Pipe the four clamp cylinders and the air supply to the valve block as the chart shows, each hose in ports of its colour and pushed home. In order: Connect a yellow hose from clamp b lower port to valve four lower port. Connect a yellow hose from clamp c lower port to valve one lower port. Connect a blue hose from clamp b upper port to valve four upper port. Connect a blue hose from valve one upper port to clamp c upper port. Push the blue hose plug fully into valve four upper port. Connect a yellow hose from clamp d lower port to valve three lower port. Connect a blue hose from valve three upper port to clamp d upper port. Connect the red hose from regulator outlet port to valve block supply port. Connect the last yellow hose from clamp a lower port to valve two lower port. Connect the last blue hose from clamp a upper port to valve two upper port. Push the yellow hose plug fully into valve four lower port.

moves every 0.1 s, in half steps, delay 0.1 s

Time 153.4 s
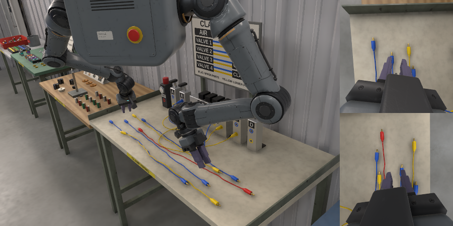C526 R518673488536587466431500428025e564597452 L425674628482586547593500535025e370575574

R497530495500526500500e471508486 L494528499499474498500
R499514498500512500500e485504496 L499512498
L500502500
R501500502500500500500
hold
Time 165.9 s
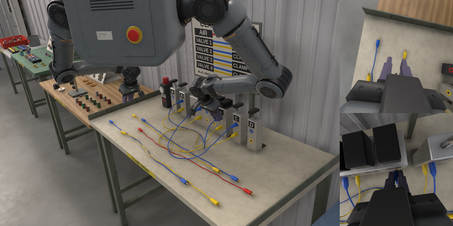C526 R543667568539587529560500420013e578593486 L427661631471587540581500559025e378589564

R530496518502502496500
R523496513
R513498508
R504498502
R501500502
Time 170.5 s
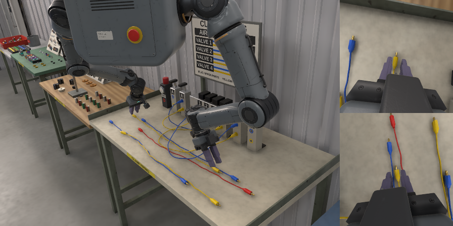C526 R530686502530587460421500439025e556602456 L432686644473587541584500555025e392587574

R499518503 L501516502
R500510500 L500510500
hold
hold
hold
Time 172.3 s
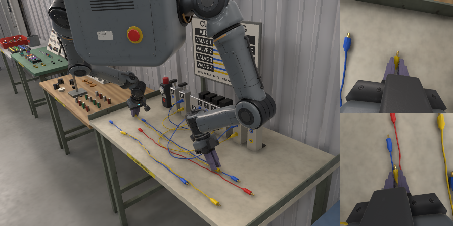C526 R530688502531587462423500436013e555603457 L432687644474587543585500553013e393587575

R506456505499470498500 L533428475499528498500e451478502
R511450505500468500500 L550428460497532499500e462480502
R512446506500468500500 L564434449498534501500e477490499
R515446507498468501500 L576446441500532500500e493498497
R517446510498468501500 L578456437500532500500e503504498
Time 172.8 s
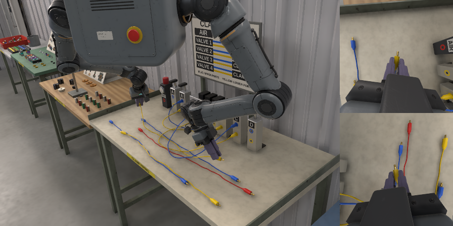C526 R532675504541587473444500417013e569598461 L445668633487587548596499527013e381582574

R519448514500468500500 L581466434498532501500e514508500
R524452517500468500500 L584472432498532501500e523510501
R531456520499468498500 L587478433498532501500
R535462522499468498500e536472499 L586484431500532500500
R538470527500466500500 L588490430499534498500
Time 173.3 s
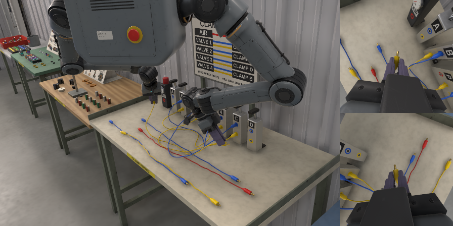C526 R539662509548587486472500404013e581590464 L468659615501587549600500497013e386584574

R542480529500466500500 L587494433497532499500
R547492533500468500500 L587498433498532501500e551506511
R547504533500468500500 L589502432500532500500e557500516
R543518531501468502500 L589508432500532500500e561500514
R542526529501468502500 L589514432497534499500e564502509
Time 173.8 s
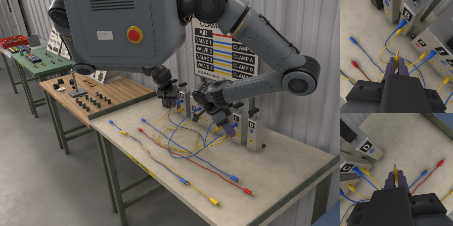C526 R550659517549587502504500400013e589582463 L492659596516587546594500466013e399586577

R538532527500468500500 L588518434499534498500e567498510
R533538526500466500500 L588524437500532500500e573496508
R526544523499466503500 L587534440500532500500e579494502
R522546519499468503500 L585542444498532501500e578492497
R515546514501468502500 L571552456498532501500e573490496
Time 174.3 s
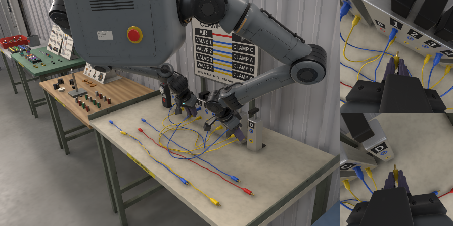C526 R560670524546587517534500406013e596575468 L517666579529588538579500439013e419586578

R512540514500468500500 L557556470499532498500
R510532510498470501500 L539552486499530498500
R504524502498474501500 L521542495498526501500
R503512501500484500500 L509524499498516501500
hold
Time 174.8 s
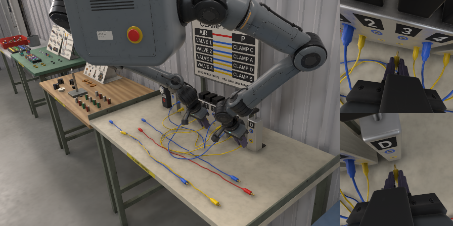C526 R563679527540587528558500419013e600570481 L529679573538588528560500420013e434584577

hold
hold
hold
hold
R514500510 L512502511502500496500
R527500518e506490491 L524502520504500495500
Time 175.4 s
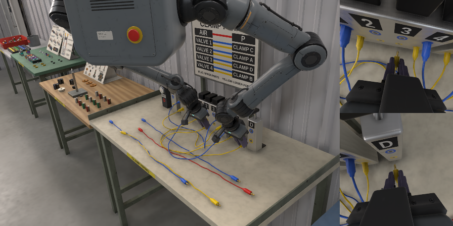C526 R563679527539587529559500419013e600569482 L529679573538588528559500419013e434584577

R528500520499500503500e507488493 L526498521
R520500515 L523498516
R520500515 L520498518
R525498519 L524494520
R533496523 L527492525
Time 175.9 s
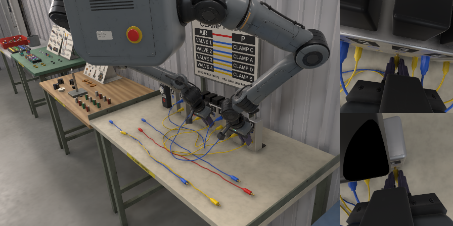C526 R568679531538588528559500419013e602567480 L534679577540587529559500419013e438583575

R536496524 L531490527
R533494523 L527488525
R527494518 L522488521
R518496512 L515492514
R508496504 L506496508e495498506
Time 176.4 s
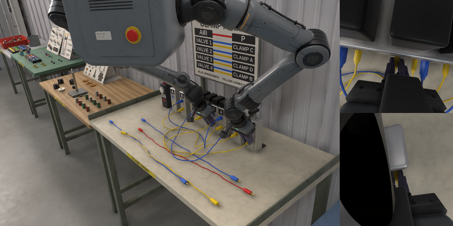C526 R570679532536589527560501420013e602566479 L536679578538588527558500419013e441583574

R505498504 L505498507
L505496507
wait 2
R508498504501500497514 L505496507502498499514
R508498504501500497512 L505496507502498499512
hold
